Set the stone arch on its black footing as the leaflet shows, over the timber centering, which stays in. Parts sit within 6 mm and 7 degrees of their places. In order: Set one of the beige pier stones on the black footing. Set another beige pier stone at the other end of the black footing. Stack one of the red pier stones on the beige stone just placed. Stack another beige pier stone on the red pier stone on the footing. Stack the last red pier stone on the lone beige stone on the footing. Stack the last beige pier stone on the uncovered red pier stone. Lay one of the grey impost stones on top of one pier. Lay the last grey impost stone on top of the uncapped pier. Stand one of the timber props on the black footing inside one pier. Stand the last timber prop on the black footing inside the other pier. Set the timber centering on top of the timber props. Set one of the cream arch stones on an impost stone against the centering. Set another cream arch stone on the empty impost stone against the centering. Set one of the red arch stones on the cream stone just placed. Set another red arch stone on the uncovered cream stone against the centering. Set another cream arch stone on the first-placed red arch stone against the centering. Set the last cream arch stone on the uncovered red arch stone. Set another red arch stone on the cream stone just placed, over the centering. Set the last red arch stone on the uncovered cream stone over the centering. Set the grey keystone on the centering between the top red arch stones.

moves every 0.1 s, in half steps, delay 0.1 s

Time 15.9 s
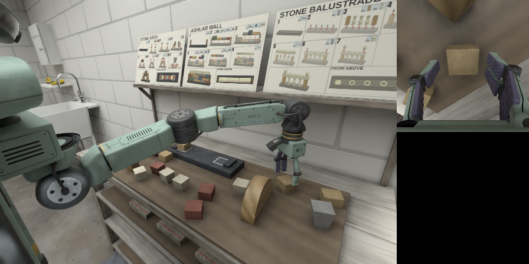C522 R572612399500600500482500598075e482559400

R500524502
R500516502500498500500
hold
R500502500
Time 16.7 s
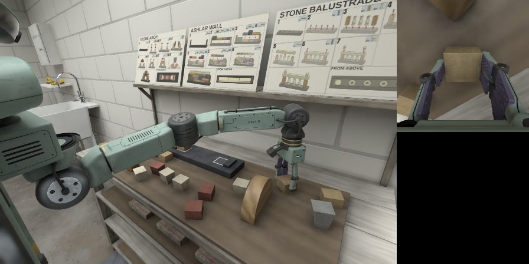C522 R573617399500600500480500598055e482562401

hold
hold
R500498500
R500490500
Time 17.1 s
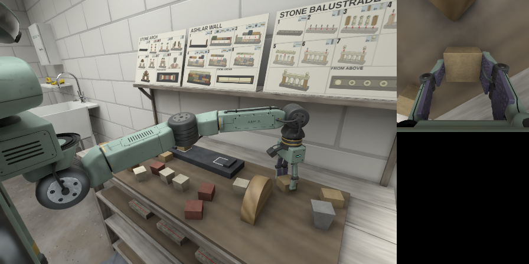C522 R573617399500600500480500598055e482562401

R498476502
R488458508500496500500
R474446518500488500500e476466524
R450450536500482500500e452462552
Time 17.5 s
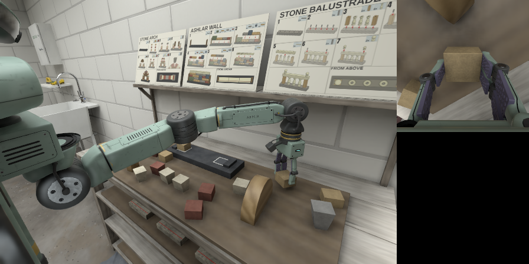C522 R571610401500600500477500597055e481560401

R428458552500476500500e432466572
R416466560498472500500e422470576
R412470562498472502500e418474568
R410472564498472502500e416478562
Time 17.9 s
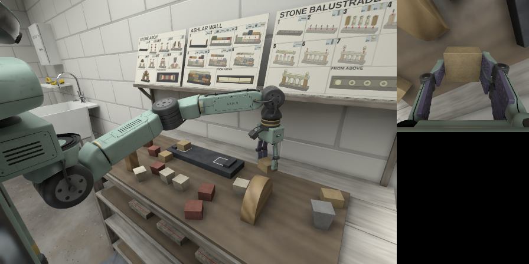C522 R555602412501600500459500591055e468552416

R412476564498472502500e414478552
R412480564498472502500
R412484562500472502500
R410488564500472500500
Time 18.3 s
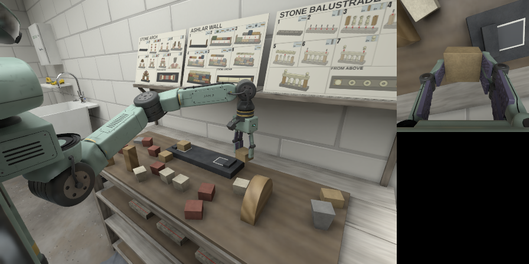C522 R539598424500600500443500582055e449547428

R414494562500474500500e414490530
R422508556498474502500e424492522
R438520542498478502500
R466526524500486502500
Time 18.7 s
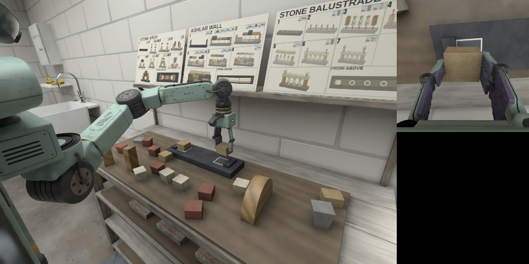C522 R518598439500600500426501567055e430545435

R488522510500492500500
R498512500
R500502500
hold
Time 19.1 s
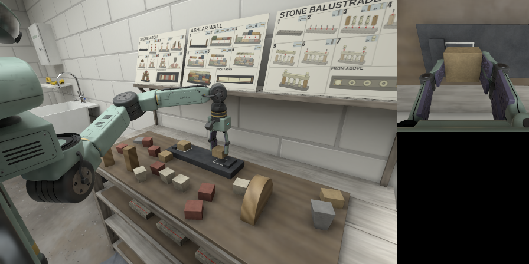C522 R515602441500600500423501563055e425548437

hold
R502504498
R502512496500500502500
R504518496
R504518498
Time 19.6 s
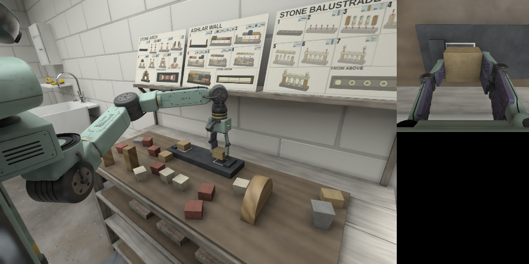C522 R516604441499600500423500563055e426548437

R504516498
R504514496
R502512496
R502508498
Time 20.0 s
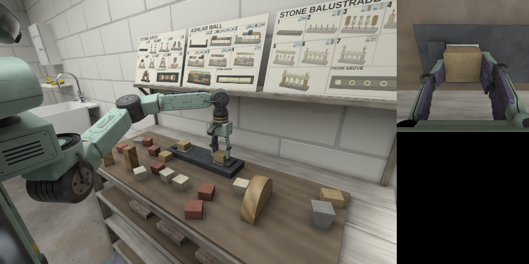C522 R517608440499600500423500563055e427551438

hold
R500502500500500500513e502494498
R500502500
hold
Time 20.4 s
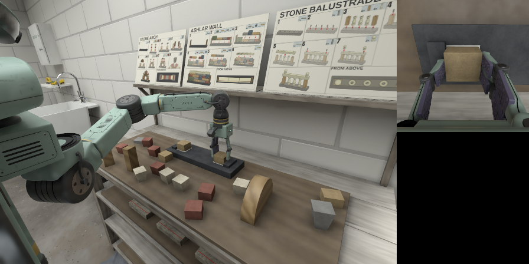C522 R517609440499600500423500563057e427551438

hold
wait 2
R500498500
R500492500
R500480498500500500504
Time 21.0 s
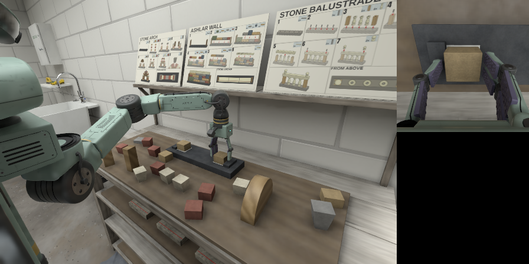C522 R517609440499600500423500563068e427551438

R496468492500504500500
R488460482500510500500
R474468456500520500500e474478498
R460484432500528500500e464484502
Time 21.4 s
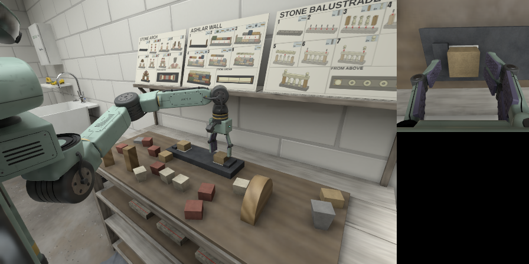C522 R516602438500600500425500566072e426548437

R454494418500534500500e462492504
R454500416500536500500e466492502
R454504416500534502500e472496502
R454506414498536502500e478500502
